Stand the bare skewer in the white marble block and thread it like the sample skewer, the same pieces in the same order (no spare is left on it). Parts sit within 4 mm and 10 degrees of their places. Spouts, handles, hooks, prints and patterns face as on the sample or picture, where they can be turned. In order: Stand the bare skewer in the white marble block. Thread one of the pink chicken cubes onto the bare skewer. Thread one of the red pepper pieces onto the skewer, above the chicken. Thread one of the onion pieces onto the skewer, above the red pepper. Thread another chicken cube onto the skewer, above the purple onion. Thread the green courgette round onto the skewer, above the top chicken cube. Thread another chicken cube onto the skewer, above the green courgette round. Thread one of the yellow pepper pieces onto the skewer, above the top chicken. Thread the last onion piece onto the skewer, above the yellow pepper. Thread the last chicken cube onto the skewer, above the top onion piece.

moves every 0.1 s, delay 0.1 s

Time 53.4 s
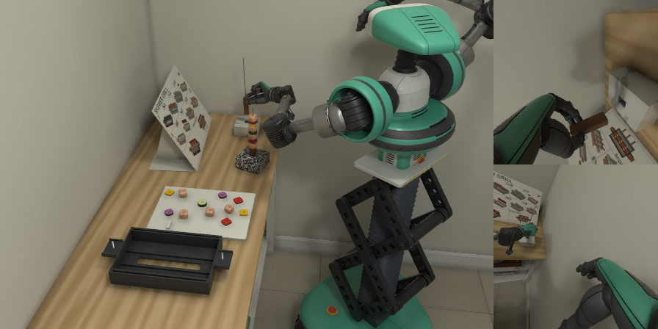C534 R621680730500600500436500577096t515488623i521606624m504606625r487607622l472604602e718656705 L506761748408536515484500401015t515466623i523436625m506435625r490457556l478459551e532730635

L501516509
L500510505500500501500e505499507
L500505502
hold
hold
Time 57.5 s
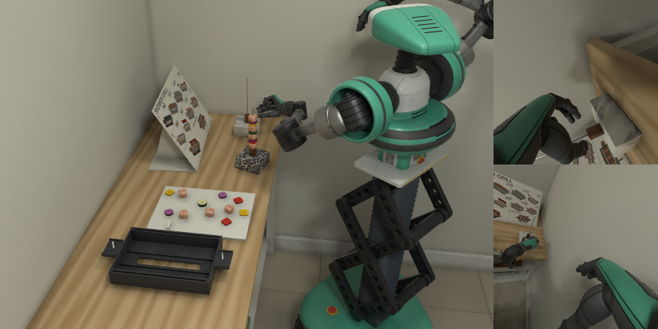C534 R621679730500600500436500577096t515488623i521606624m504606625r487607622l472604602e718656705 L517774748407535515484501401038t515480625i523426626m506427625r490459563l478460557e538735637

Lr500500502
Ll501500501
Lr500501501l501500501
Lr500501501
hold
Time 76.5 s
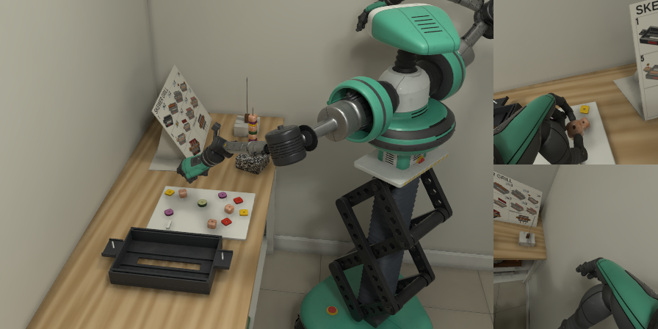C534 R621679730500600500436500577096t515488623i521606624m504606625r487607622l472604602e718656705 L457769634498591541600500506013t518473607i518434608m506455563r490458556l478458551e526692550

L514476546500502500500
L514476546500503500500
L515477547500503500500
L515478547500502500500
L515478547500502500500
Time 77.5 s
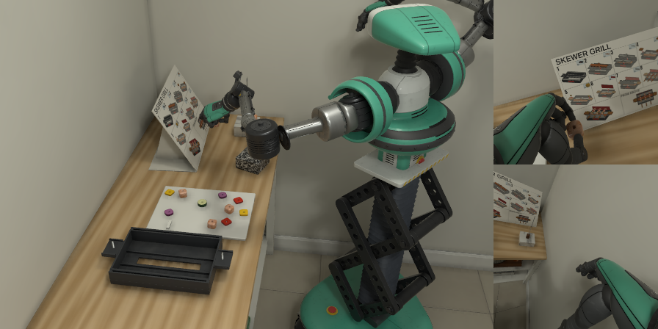C534 R621680730500600500436500577096t515488623i521606624m504606625r487607622l472604602e718656705 L476745685501592540600500497013t518473607i518434608m506455563r490458556l478458551e511703581

L519485549500503500500
L520487548500502500500
L520487548500502500500e499497546
L520487548500503500500
L520487548500503500500
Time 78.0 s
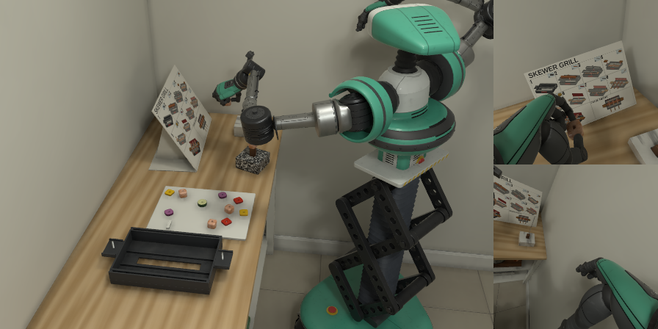C534 R621679730500600500436500577096t515488623i521606624m504606625r487607622l472604602e718656705 L487737711503592539600500492013t518473607i518434608m506455563r490458556l478458551e510703607

L521489548500503500500
L520488548500503501500
L519489544500503501500
L518490539500503500500e515491537
L515492531500502500500
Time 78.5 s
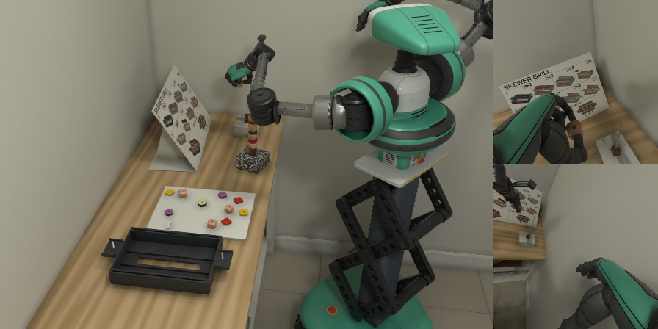C534 R621680730500600500436500577096t515488623i521606624m504606625r487607622l472604602e718656705 L499732736505593537599500486013t518473607i518434608m506455563r490458556l478458551e518700631

L511494524500502501500
L507497516
L503497509
L501498504
hold
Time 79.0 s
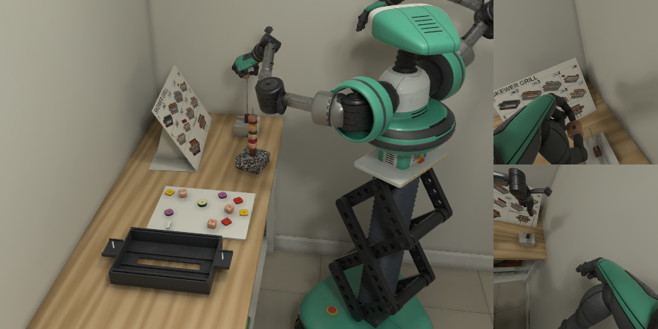C534 R621680730500600500436500577096t515488623i521606624m504606625r487607622l472604602e718656705 L503729746506593537599500484013t518473607i518434608m506455563r490458556l478458551e522699639

hold
hold
L502501507
L503502515
L503503515500501500500
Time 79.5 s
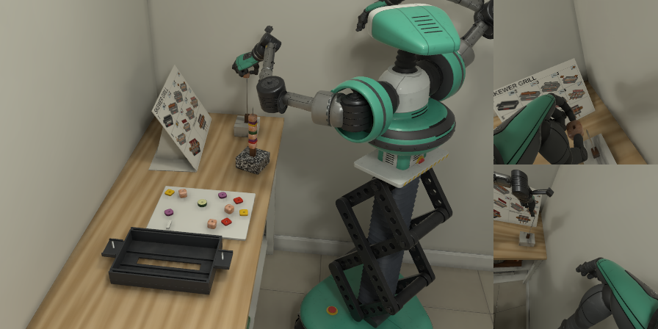C534 R621679729500600500436500577096t515488623i521606624m504606625r487607622l472604602e718656705 L504730749506593537599500484013t518473607i518434608m506455563r490458556l478458551e525698642

L502505511
L501507505
L500509501
L500510499
L500512500
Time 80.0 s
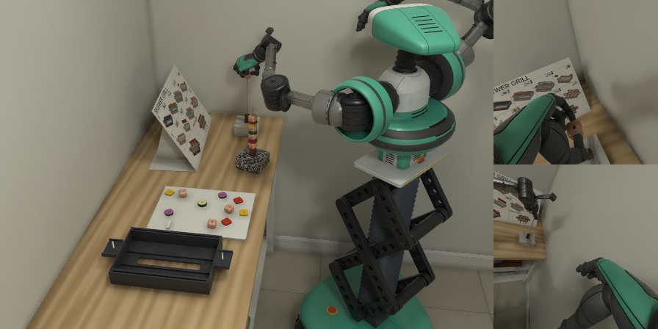C534 R621679730500600500436500577096t515488623i521606624m504606625r487607622l472604602e718656705 L505733752506593537599500483013t518473607i518434608m506455563r490458556l478458551e527700644

L500515500
L500517500
L500520500
L500523500
L500525500e501507499
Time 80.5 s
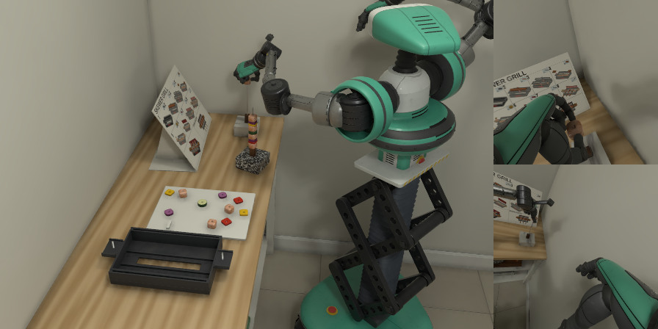C534 R621679729500600500436500577096t515488623i521606624m504606625r487607622l472604602e718656705 L505742752506593537599501483013t518473607i518434607m506455563r490458556l478458551e527704644

L500525500
L500524500
L500526500
L500526500
L500525500
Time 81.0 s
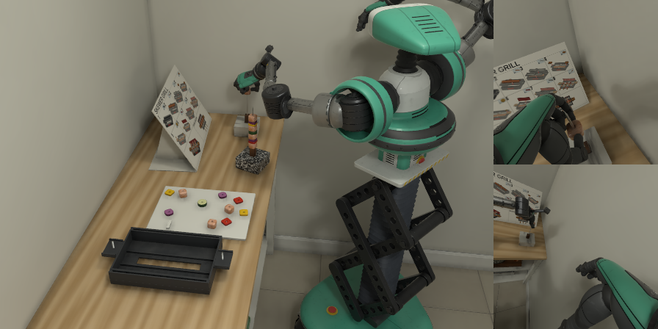C534 R621679729500600500436500577096t515488623i521606624m504606625r487607622l472604602e718656705 L505753752506593537599501483013t518473607i518434607m506455563r490458556l478458551e528708644

L500525500
L500525500
L500525500
L500525500
L500526500
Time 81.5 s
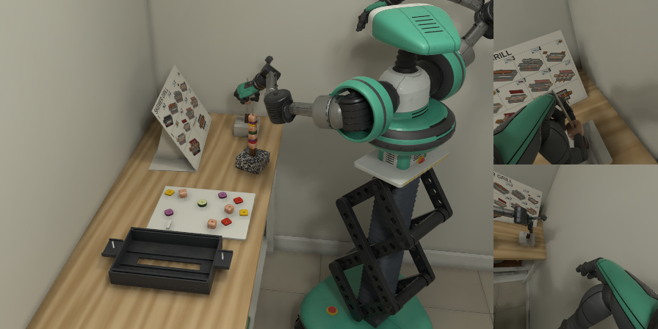C534 R621679729500600500436500577096t515488623i521606624m504606625r487607622l472604602e718656705 L505765752506593537599500483013t518473606i518434607m506455563r490458556l478458551e530713644

L500526500
L500525500e505506503
L501523499t499487494i502514494r500499500
L501518500
L500513500
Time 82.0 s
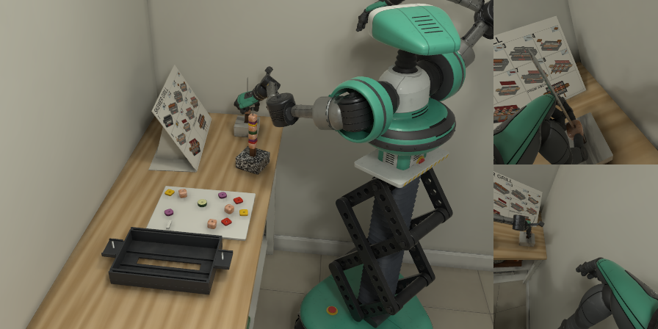C534 R621679729500600500436500577096t515488623i521606624m504606625r487607622l472604602e718656705 L505775752506593537599501483013t518473606i518434608m506455563r490457556l478458551e533717645

L500508500
hold
hold
hold
L500503500t499493497i501508497
L500501499t500500501i500501500
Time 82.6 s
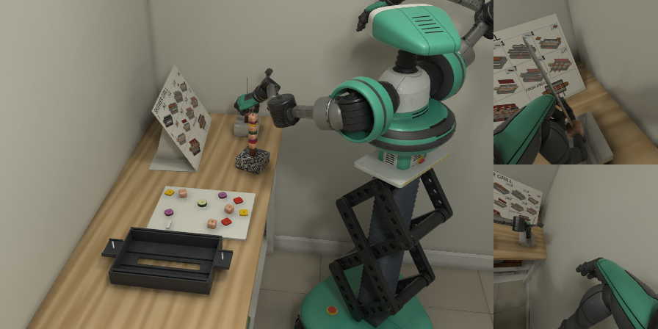C534 R621679729500600500436500577096t515488623i521606624m504606625r487607622l472604602e718656705 L505776752506593537599501483013t518473606i518434608m506455563r490457556l478458551e533717646

L500500500t500501500i500499500
Lt500502500i500498500
Lt500503500i500498500
Lt500503500i500498500
Lt499504500i499497500
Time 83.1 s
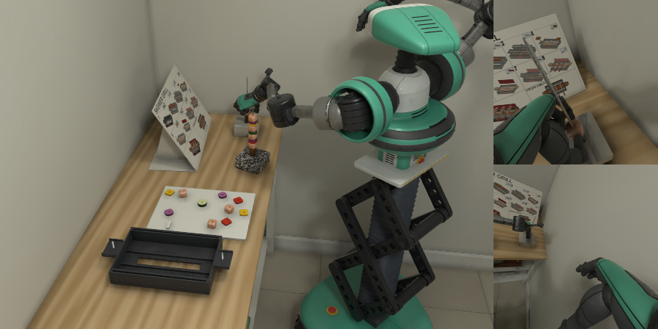C534 R621679730500600500436500577096t515488623i521606624m504606625r487607622l472604602e718656705 L505776752506593537599500483017t518475606i517431608m506455563r490457556l478458551e533717646

Lt500501500i500498500m500500501
L500499498m500501505r500501502l500501501
L499495492t500499500m500500506r500502506l501502505
L498491484m500500506r500501505l500502504
L496485476500499500500m500500505r500501503l501502506
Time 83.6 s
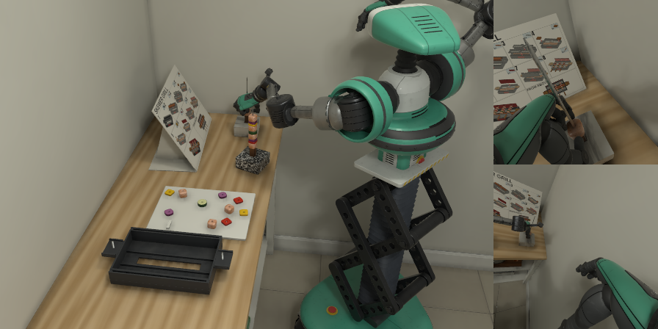C534 R621680730500600500436500577096t515488623i521606624m504606625r487607622l472604602e718656705 L504774750506593537599500483020t517477606i517429608m506455568r490459560l478460554e529717641

L492480471500498499500t499503500i499497499m500501505r500502503
L486473468500495499500t499504500i499496499r500502503l501500504
L481469466500492500500t499504500i499496500r500501503l501500502e480486471
L477466466501490500500l500500501e482484473
L475466466501488500500m500500501r500499502
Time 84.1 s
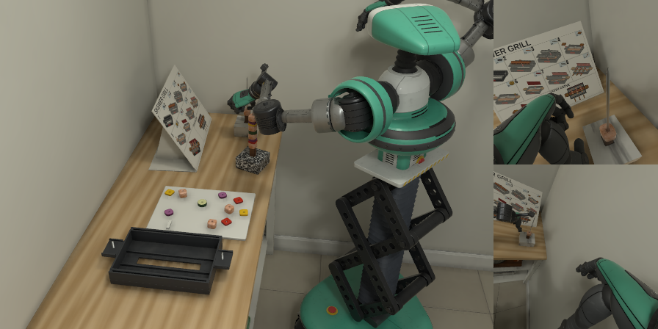C534 R621679730500600500436500577096t515488623i521606624m504606625r487607622l472604602e718656705 L497761734502592538600501493025t516481606i516425607m506456574r490461564l479461559e518711626

L474468465500488500500
L474471463500488500500
L475479458500489500500
L477487454500491500500e490491464
L481497452500493499500
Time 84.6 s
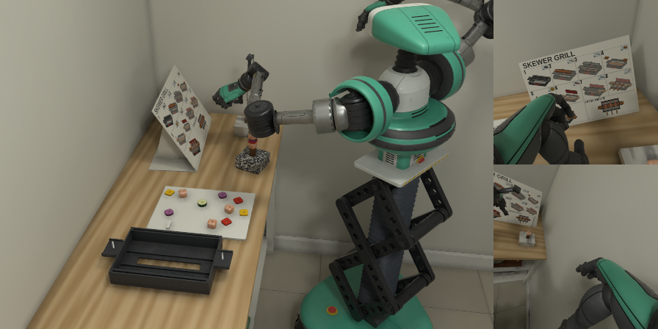C534 R621680730500600500436500577096t515488623i521606624m504606625r487607622l472604602e718656705 L482747713494592539599501514026t516481606i516425608m506456574r490460566l478461559e511707609

L484506451500495499500
L487514451500496500500
L490520451
L492525453
L493527454
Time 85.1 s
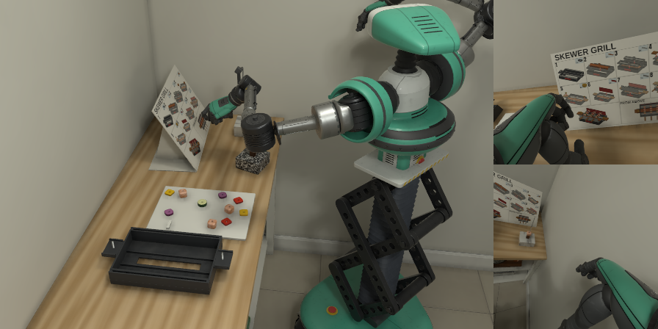C534 R621679730500600500436500577096t515488623i521606624m504606625r487607622l472604602e718656705 L474753687491592539598501521026t516481606i516425608m506456574r490460566l478461559e511707585

L494528455
L495528455
L498527454500499500500
L502525453500498500500
L509522452500497499500
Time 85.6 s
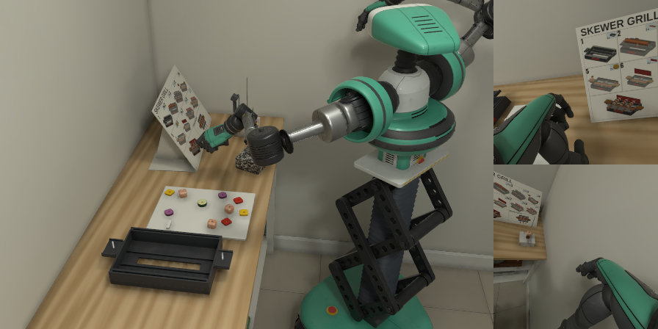C534 R621679730500600500436500577096t515488623i521606624m504606625r487607622l472604602e718656705 L471768662490592539598501522026t516481606i516425608m506456574r490460566l478461559e517703565

L515519453500496500500
L524515456500494500500
L532510460501492500500
L538504464501491500500
L541502468500491500500
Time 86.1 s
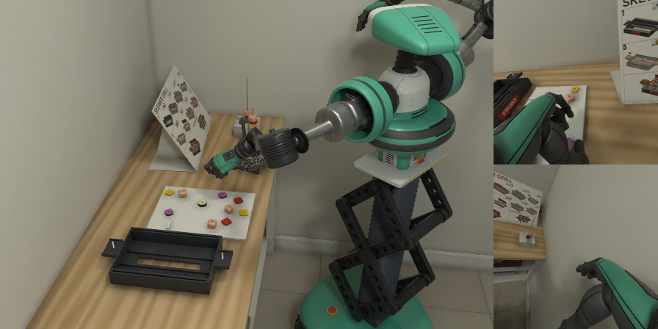C534 R621679730500600500436500577096t515488623i521606624m504606625r487607622l472604602e718656705 L482776637486591539594501533026t516481606i516425608m506456574r490460566l478461559e525693551

L537506471500492499500
L529513474500493499500
L518518479500495500500
L508520485500497500500
L502516491
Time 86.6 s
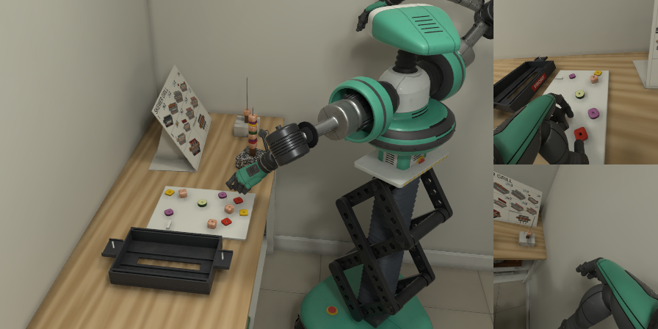C534 R621679730500600500436500577096t515488623i521606624m504606625r487607622l472604602e718656705 L497782623481591537590500544026t516481606i516425608m506456574r490460566l478461559e527690548

L500509494
L500504497
hold
hold
hold
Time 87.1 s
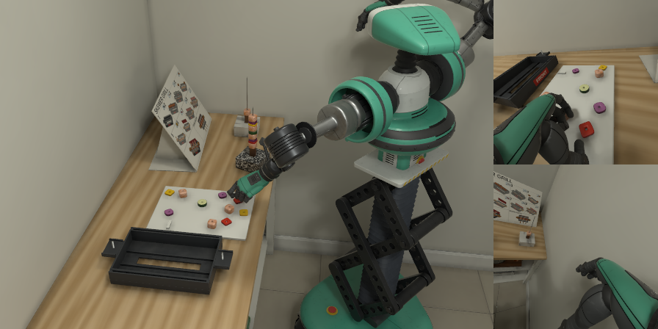C534 R621679730500600500436500577096t515488623i521606624m504606625r487607622l472604602e718656705 L497786621481591537589500545026t516481606i516425608m506456574r490460566l478461559e527691548

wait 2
L495505504t500499500i500502499
L491511508500501500500t500495499i501506498m500500498r500500499l501500499
L489515509t500499500i500502500m500501500r500500501l501500500
L491516507500501500500t501494499i501505499m500500498r500500498l500499499
L494515504500501500500t501501501i500498501m500500501r500500501l500500501
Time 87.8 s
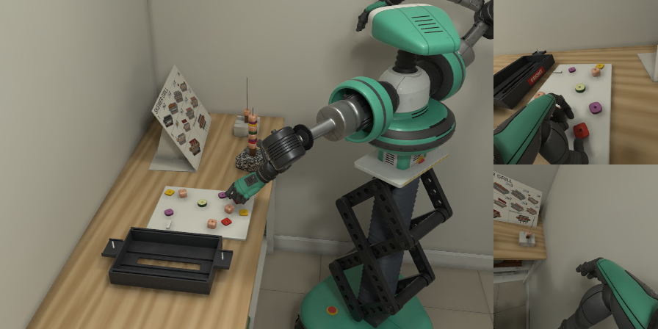C534 R621680730500600500436500577096t515488623i521606624m504606625r487607622l472604602e718656705 L494791624482591537590500544021t516479606i517428607m506457574r490460566l479461559e524696551

L497514502
L500511501t500503501r500500501
L500508500
L500505500
hold
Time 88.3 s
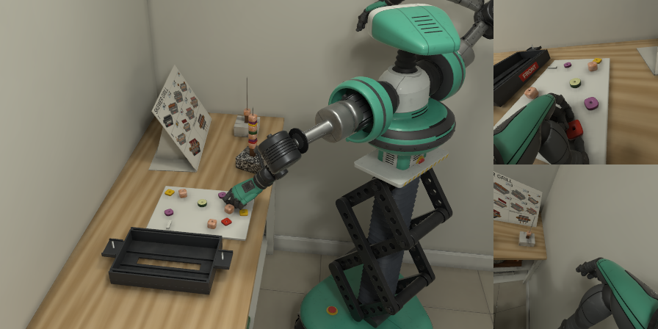C534 R621679730500600500436500577096t515488623i521606624m504606625r487607622l472604602e718656705 L493797625482591538590500543023t517479606i517427607m506456574r490460566l479461560e523699553

hold
hold
L500500499t499498500i499502500
L500498499t500493499i501507498m500500498r500500498l500499498
Lt500488497i501511496m500500497r500500497l501500497
Lt501487497i502512496m500500497r500500497l501500497
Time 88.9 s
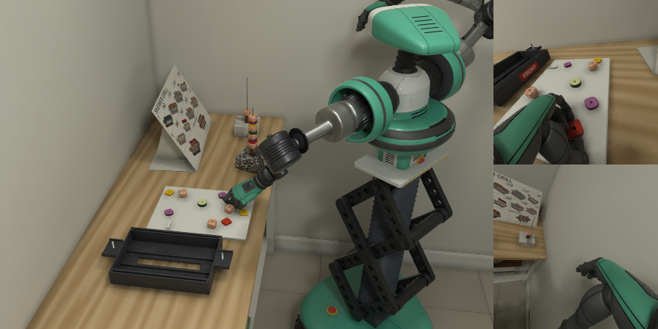C534 R621680730500600500436500577096t515488623i521606624m504606625r487607622l472604602e718656705 L493797625482591538590500543017t517475606i517431606m506456573r490460565l479461559e523699553

Lt501491498i501508498m500500497r500500497l501500497
L500499500t500495499i500504500m500500497r500500497
Lt500498499i500502500m500500497r500500497l500500498
L500498500m500500497r500500497l500500498
L500492500t501495499i501505499m500500497l500499498
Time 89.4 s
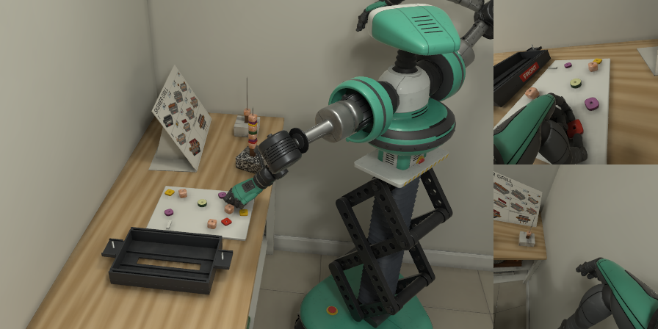C534 R621679730500600500436500577096t515488623i521606624m504606625r487607622l472604602e718656705 L493797625482591537590500543013t517473606i517433607m506456568r490460561l479461555e523699553

L499483501500501500500i501506499m500500497r500499497l500499498
L495476507500503500500t500494498m500500497l500499498
L489473513499506500500i501506498m500500497
L481476524499511500500m500499498r500499499l500499499
L474481534499515500500l500499499
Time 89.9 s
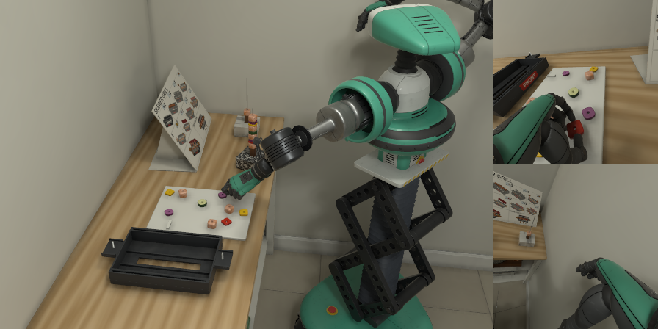C534 R621679730500600500436500577096t515488623i521606624m504606625r487607622l472604602e718656705 L490786629485591538593500537013t517473606i518433608m506456564r490459557l479459552e525694551

L472484540499516500500
L475483542499516500500t501493497i501507497r499499499
L480481544499514500500t501491497i501508496
L483480545500512500500t501490497i502510496r499499499e487511521
L487479546500510500500t500491497i501508496m500500499r500499499e486510525
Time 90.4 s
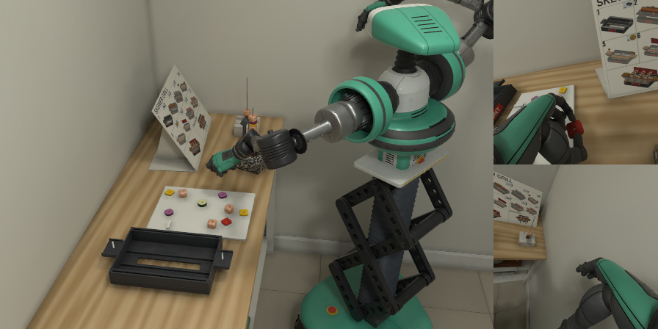C534 R621679730500600500436500577096t515488623i521606624m504606625r487607622l472604602e718656705 L478776652496592539600500510013t517472607i517433607m506455563r490458556l478458551e520700559

L490478546499509500500t500490496i501509496e486510528
L493480546499508500500t501489495i502510495e487511529
L494478547500507501500t500493497i501507497e487508533
L497477547500506501500t500494497i501506497e488506535
L500477547500506500500e490506536
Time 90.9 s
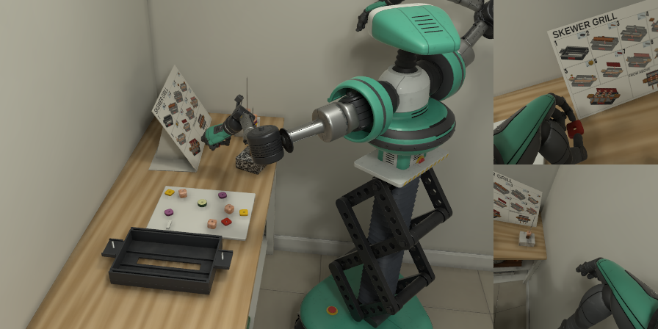C534 R621680730500600500436500577096t515488623i521606624m504606625r487607622l472604602e718656705 L474765678502592538600500494013t517472607i518434607m506455562r490457556l478458551e513704576

L504478546500505500500
L507478546500504500500i501506498
L510478546500503500500
L513478545500503501500
L516479544
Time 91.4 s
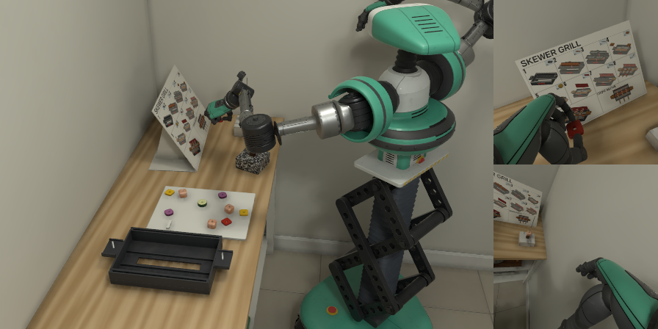C534 R621679730500600500436500577096t515488623i521606624m504606625r487607622l472604602e718656705 L478753703506593537599499485013t517473607i517434608m506455562r490457556l478458551e510707598

L519478543500501500500e502496540
L522479542500501500500e504493540
L524479542e506491540
L524480541
L524481540
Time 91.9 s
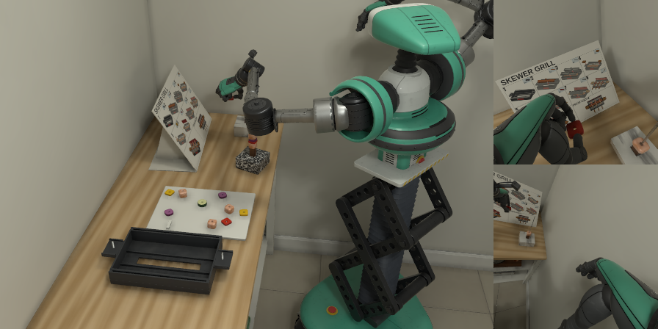C534 R621680730500600500436500577096t515488623i521606624m504606625r487607622l472604602e718656705 L490741726506593537599500483013t517473606i517434608m506455562r490457556l478458551e513703620

L523482537
L520484532
L516487525
L512489520
L508493513
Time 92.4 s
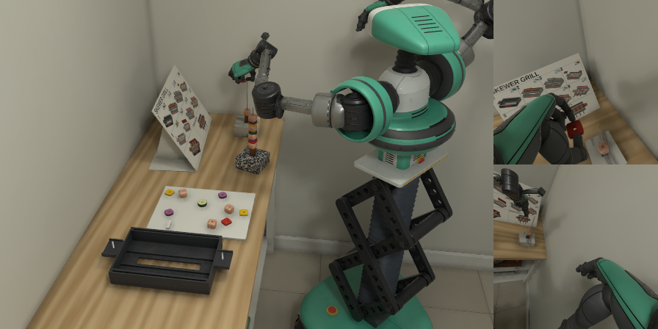C534 R621680730500600500436500577096t515488623i521606624m504606625r487607622l472604602e718656705 L502733743507593536599500483013t517473606i517434608m506455562r490457556l478458551e521700637

L504496507501500500500
L501498503
hold
L501499500
hold
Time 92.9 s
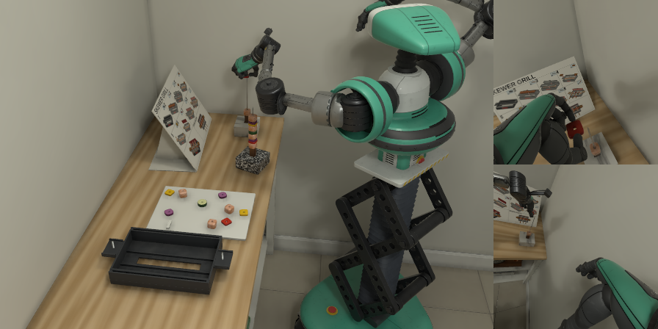C534 R621679730500600500436500577096t515488623i521606624m504606625r487607622l472604602e718656705 L503731746507593537599500483013t517473606i517434608m506455562r490457556l478458551e522699639

hold
hold
L501501508
L502503515
L503505514
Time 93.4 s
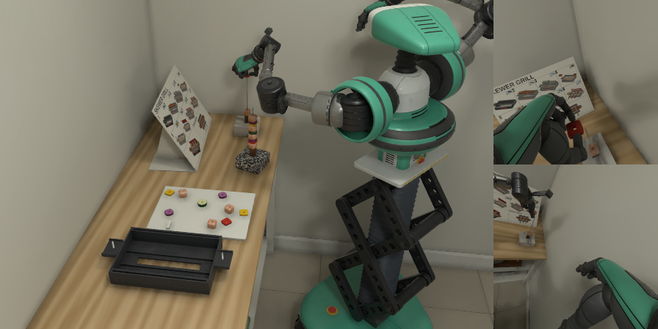C534 R621679729500600500436500577096t515488623i521606624m504606625r487607622l472604602e718656705 L504732750507593537599500483013t517473606i517434608m506455562r490457556l478458551e525699642

L502507510500500499500
L501509505500500498500
L500509501500500497500e501500501
L499510499500500497500
L499513499499500497500t500493498i501507496
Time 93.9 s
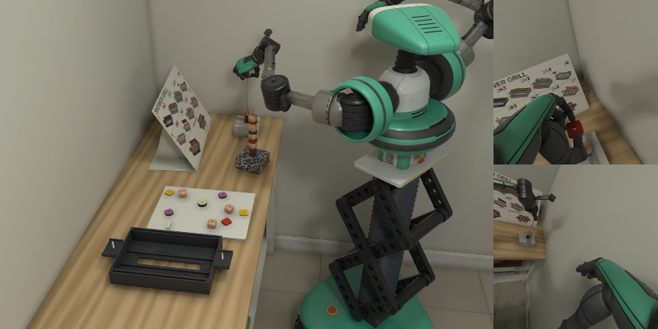C534 R621679729500600500436500577096t515488623i521606624m504606625r487607622l472604602e718656705 L505736752510592537598496483013t517473606i517434607m506455562r490457556l478458551e527700644

L500518500499500497500t500492498i501509496
L500522500499500497500t501491497
L500524500499500497500t501489496i502510496
L500523500499500497500t501487495i502511495
L500523500t500486495i502513495
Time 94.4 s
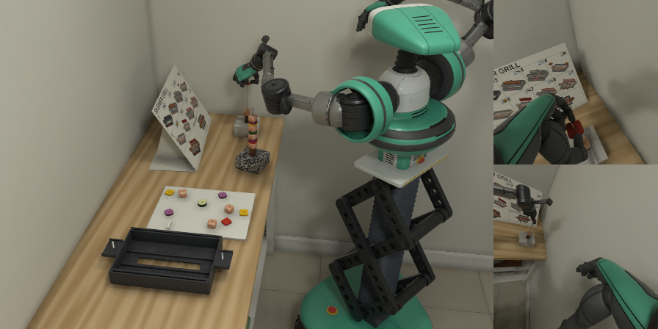C534 R621679729500600500436500577096t515488623i521606624m504606625r487607622l472604602e718656705 L505745752515592536598490483013t518473607i518434606m506455562r490457556l478458551e528704645

L500524499
L500524499500500499500i502512495
L500524500
L500523500
L500524499
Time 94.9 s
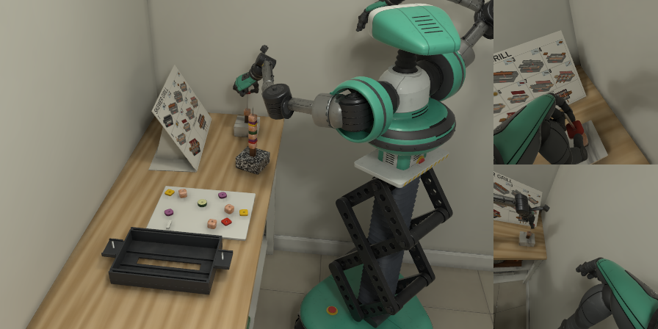C534 R621679729500600500436500577096t515488623i521606624m504606625r487607622l472604602e718656705 L505755752516592536598489483013t518473607i518435606m506455562r490457556l478458551e529708645

L500524499
L500523500
L501524500499500499500e505505503
L501524500
L500523500
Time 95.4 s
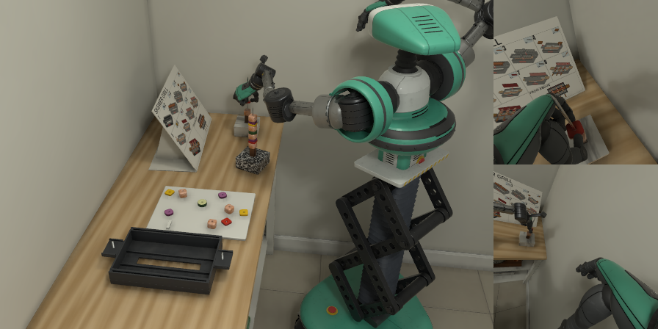C534 R621679729500600500436500577096t515488623i521606624m504606625r487607622l472604602e718656705 L505766752517592535598488483013t518473607i518435606m506455562r490457556l478458551e531712645

L500523499
L500519499
L501514500
L501509500
L500505499
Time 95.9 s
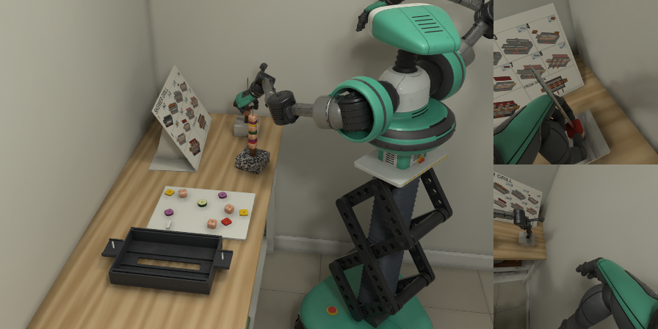C534 R621679729500600500436500577096t515488623i521606624m504606625r487607622l472604602e718656705 L505773752517592535598488483011t517472606i518436606m506455562r490457556l478458551e533714646

hold
hold
L500502500t500490496i501508497
L500500500t500497499i500503499
Lt500501500i500499500
Lt500502500
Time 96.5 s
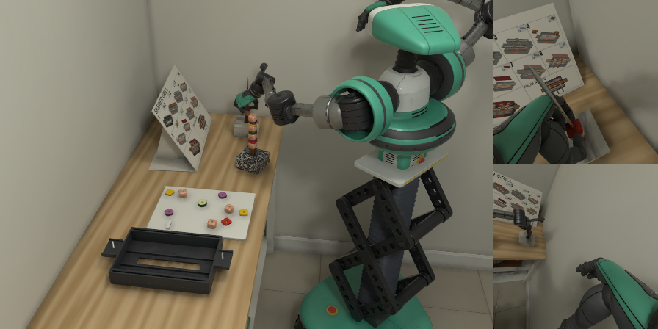C534 R621680730500600500436500577096t515488623i521606624m504606625r487607622l472604602e718656705 L505773752517592535598488483011t517472607i518435606m506455562r490457556l478458551e533714646

Lt500503500i500498500
L500501499t500503501i500498500
Lt500504500i500497500
L499499498i499497500
L499495492t500501499i500499500
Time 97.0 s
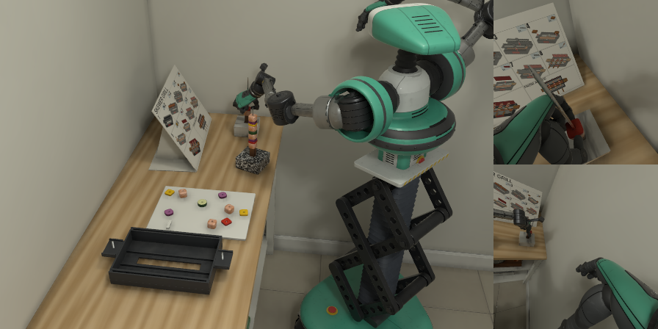C534 R621679730500600500436500577096t515488623i521606624m504606625r487607622l472604602e718656705 L505773752517592535598488483018t517476607i518431606m506455562r490457556l478458551e532715646

L498491484i500500501m500501503r500501502l500501501
L496485476500499500500i500500501m500501506r500500503l500500503
L493479470500497500500t499503500i499496501r500501503l500501503
L489473466500492501500t499505500i499495501m500500506r500502507l501502506e477490469
L485469463501487502500i499495501m500500506e479487470
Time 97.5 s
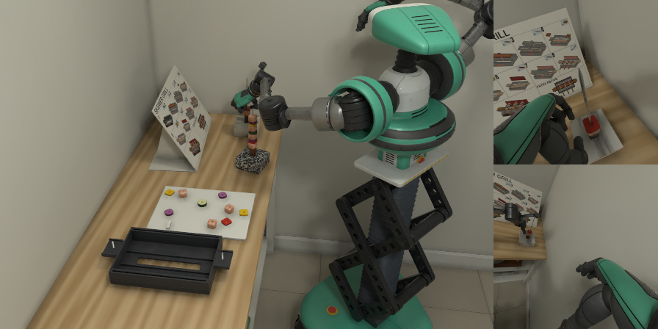C534 R621679730500600500436500577096t515488623i521606624m504606625r487607622l472604602e718656705 L502765740515592536599489487020t516478606i517429607m506456568r490458559l478459554e521713632

L481470460500486503500t500502500m500500505r500500504l500500503
L477473459500487502500m500500503r500500502l500500502
L474480458500490502500r500500502
L471486457500493501500m500500501
L470492455500495500500l501500501e490493461
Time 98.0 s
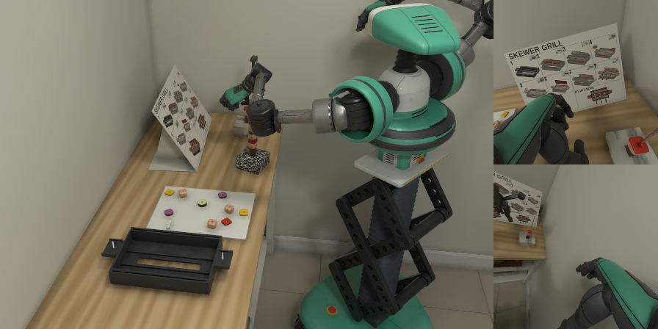C534 R621679730500600500436500577096t515488623i521606624m504606625r487607622l472604602e718656705 L489751719502592539599494509025t516481606i516425608m506456574r490460565l478461559e513709614

L471497455e492492458
L476501453500498501500
L482507450499497501500
L490511448500496501500
L497514448500496501500
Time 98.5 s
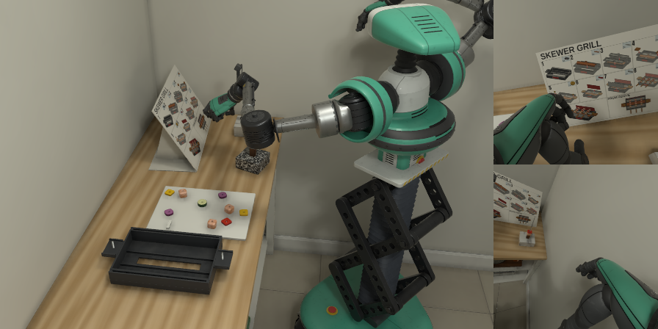C534 R621680730500600500436500577096t515488623i521606624m504606625r487607622l472604602e718656705 L475752693498592539599495515025t516481606i516425608m506456574r490460566l479461559e510706589

L503517449500495501500
L506519450500494500500
L509521451500494501500
L512521452500494501500
L513521452500493501500
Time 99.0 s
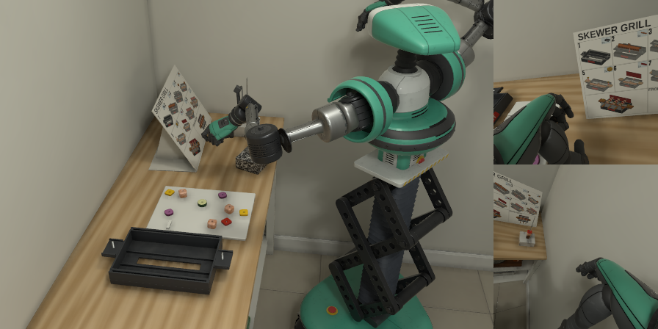C534 R621679730500600500436500577096t515488623i521606624m504606625r487607622l472604602e718656705 L477762665492591540597497525025t516481606i516425608m506456574r490460566l479461559e516702566

L512521452500493501500
L512522452500494501500
L511523453500494501500
L509525459500495501500
L506526466500496500500
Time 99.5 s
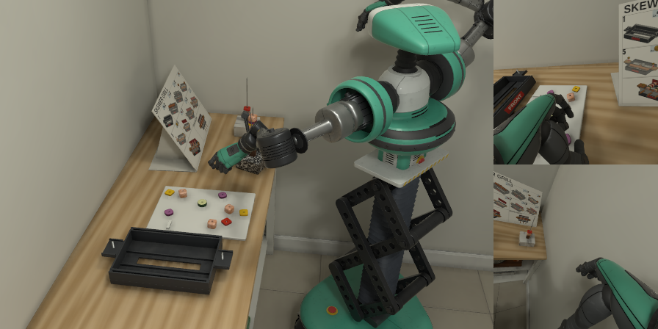C534 R621679730500600500436500577096t515488623i521606624m504606625r487607622l472604602e718656705 L482775639485591539593499537025t516481606i516425608m506456574r490460566l479461559e524695552

L503525475500497500500
L500522483499497500500
L499516490
L499509495
L500504498
